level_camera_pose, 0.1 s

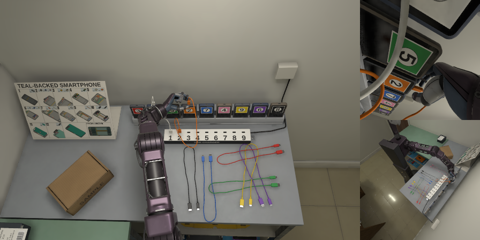R -55 1075 744, 97 22 1, 3 -18 98, 20, tips 11 23 104, 20 55 105, 5 56 105, -9 35 51, -18 34 46. Base. Camera 1240, -7 85 52, 100 8 0
R486769436597522501503482598020t500500500i500500500m500500500r500500500l500500500 B500500500

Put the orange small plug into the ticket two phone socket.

R486768436597523498504492600018t501501500m500499500r500499502l500499503
